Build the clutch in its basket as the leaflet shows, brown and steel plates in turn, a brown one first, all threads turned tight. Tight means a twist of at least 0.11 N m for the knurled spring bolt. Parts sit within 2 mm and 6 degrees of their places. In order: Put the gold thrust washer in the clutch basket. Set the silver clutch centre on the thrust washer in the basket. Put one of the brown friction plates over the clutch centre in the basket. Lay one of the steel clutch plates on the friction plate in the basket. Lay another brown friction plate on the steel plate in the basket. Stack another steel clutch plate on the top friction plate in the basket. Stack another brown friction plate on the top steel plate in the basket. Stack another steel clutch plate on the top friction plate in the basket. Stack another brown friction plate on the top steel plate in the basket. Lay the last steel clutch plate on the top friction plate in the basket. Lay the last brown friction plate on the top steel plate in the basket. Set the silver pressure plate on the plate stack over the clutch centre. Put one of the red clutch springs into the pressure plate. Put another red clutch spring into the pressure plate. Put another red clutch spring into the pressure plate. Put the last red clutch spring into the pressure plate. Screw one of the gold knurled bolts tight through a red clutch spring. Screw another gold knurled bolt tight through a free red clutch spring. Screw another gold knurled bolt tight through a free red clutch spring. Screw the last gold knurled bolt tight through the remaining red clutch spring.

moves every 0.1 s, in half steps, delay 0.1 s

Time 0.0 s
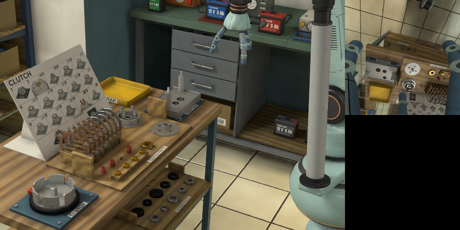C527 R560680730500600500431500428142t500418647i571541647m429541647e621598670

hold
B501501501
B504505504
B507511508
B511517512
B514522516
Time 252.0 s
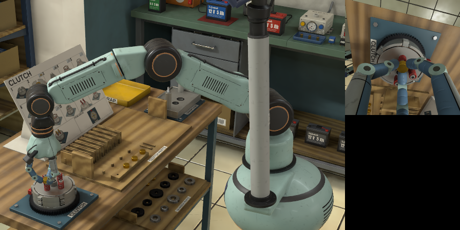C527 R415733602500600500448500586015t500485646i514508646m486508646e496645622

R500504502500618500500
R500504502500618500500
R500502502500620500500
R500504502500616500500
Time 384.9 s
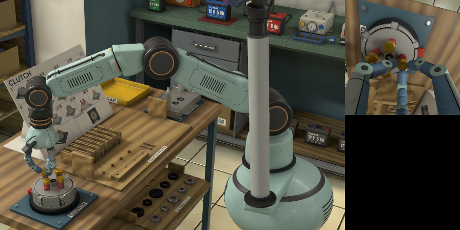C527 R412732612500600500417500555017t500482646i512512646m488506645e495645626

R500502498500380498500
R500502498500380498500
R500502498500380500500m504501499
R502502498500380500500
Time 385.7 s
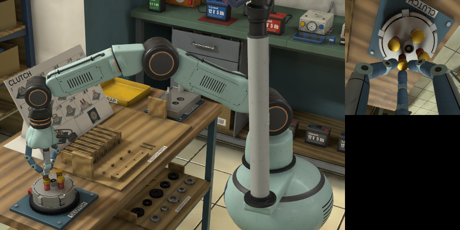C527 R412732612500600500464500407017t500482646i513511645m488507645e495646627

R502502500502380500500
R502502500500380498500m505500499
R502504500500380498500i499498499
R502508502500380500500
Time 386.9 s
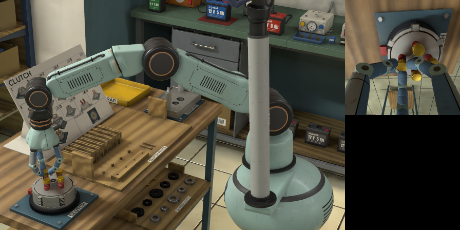C527 R412733612500600500528500404016t500482646i513509645m488507645e494646626

R502506502500622500500t500508496i488494494m512493494
R502506502500622498500t500509496i487494494m513492493
R502506502500622498500t500510496i486493493m514492492
R502506502500622500500t500510495i486493492m515491491
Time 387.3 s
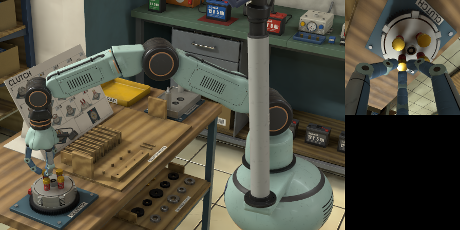C527 R411733612500600500443500418015t500483645i513509645m488507645e494646626

R504506500500624500500
R502506500500620500500
R502506500500620500500
R502506498498620500500
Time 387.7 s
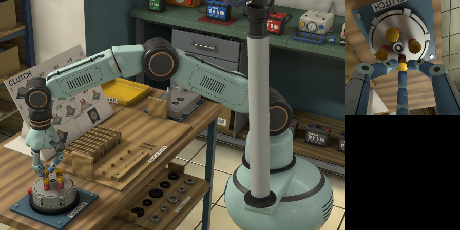C527 R411733612500600501400500493015t500483645i512509645m488507645e494646626

R502506498498624500500
R502506498500622500500
R502506498500622500500
R500506498500622500500i485494493
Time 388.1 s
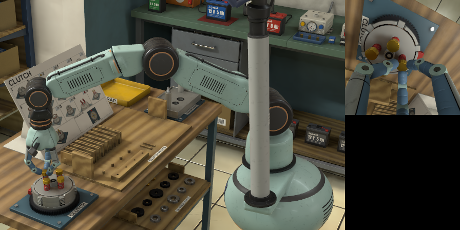C527 R412733613500600500433500574015t500483645i512510645m488507645e494646626

R500506498500620500500
R500506498500622500500
R500506498498620500500
R500506498500622502500
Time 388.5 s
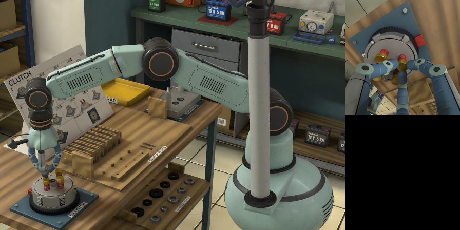C527 R412733612500600500516500599015t500483645i512510646m488507645e494646627

R500506498500622500500
R500506498500624500500
R498506500500614500500t500507497i488495494m511493494
R498506500500572500500t500502499i496498498m504498498
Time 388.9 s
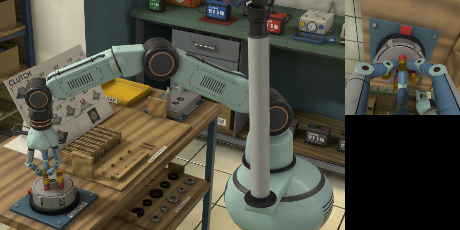C527 R412733612500600500585500552015t500483645i512510646m488507645e494646626

R500506500500532500500t500499500i501501500m499500500
R500506500t500498500i502501500m498501500
hold
hold
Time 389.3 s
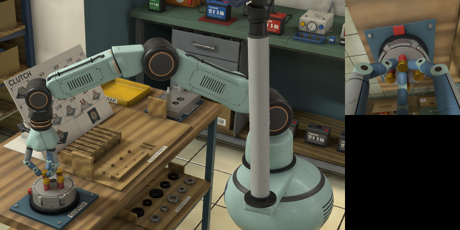C527 R412733612500600500592500540020t500481645i514511646m485508646e494646626

Rt500501500
R500500500500492500500
R500494500500450500500m501499500
R500490500500406500500
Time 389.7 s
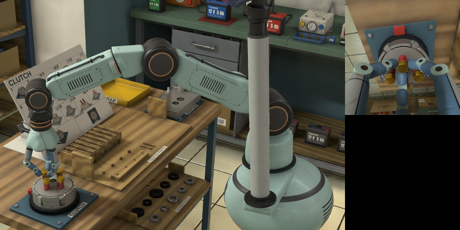C527 R412733612500600500584500554020t500482645i515511646m485508646e494646626

R500494500500386500500
R500498500500380500500m502500499
R500500500500382500500
R500500500500380500500
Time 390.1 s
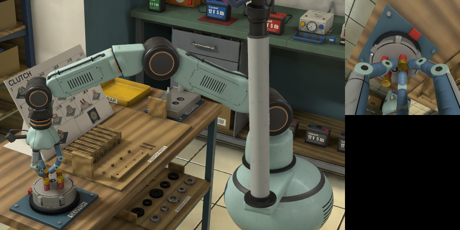C527 R412732612500600500513500599019t500482645i515511646m485508646e495645626

R500500500500382498500m502500499
R498500500500380498500
R498500500500382500500
R500502500500382500500
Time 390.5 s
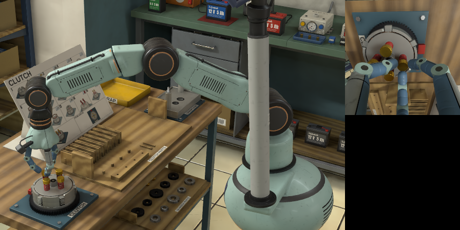C527 R412732612500600500431500572019t500482645i515511646m486508645e495646626

R500502500500380500500
R500500500500380500500
R500500500500382498500
R500500500500382498500
